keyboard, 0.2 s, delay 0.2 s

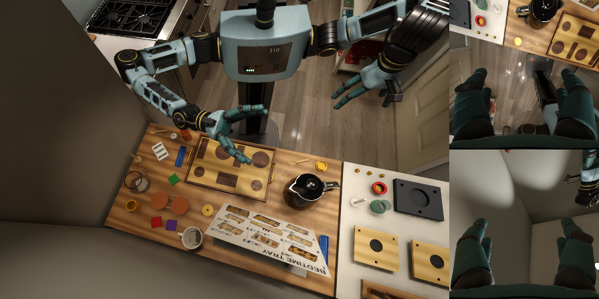R 28 466 236, 85 -27 -45, 35 -36 87, 112, tips 19 -66 131, 19 66 131, -19 66 131, -19 -66 131. L 349 530 370, 0 100 0, -100 0 1, 112, tips 19 66 131, 19 -66 131, -19 -66 131, -19 66 131. Base. Camera 1035, -8 92 39, 100 9 0

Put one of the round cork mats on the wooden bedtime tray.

R> d13 f37 w48 k11 q12 j9
